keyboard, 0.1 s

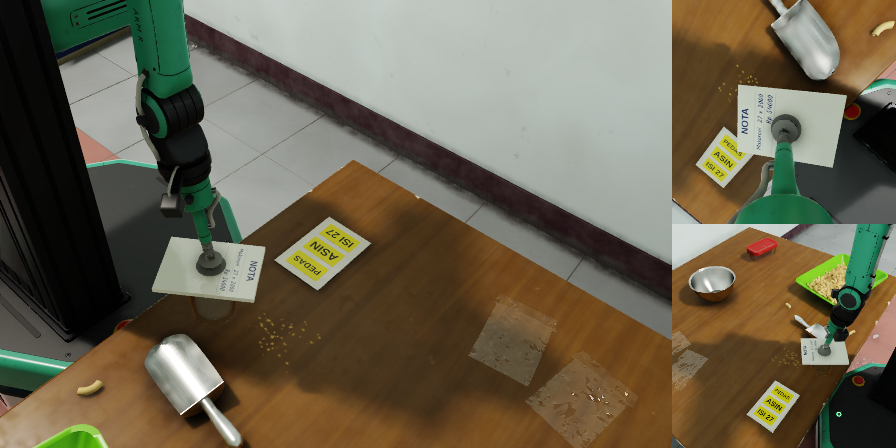R -132 712 606, 15 98 -13, -99 14 -9, 0. Camera 803, 5 70 71, 100 -7 0

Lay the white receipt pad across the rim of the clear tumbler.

-
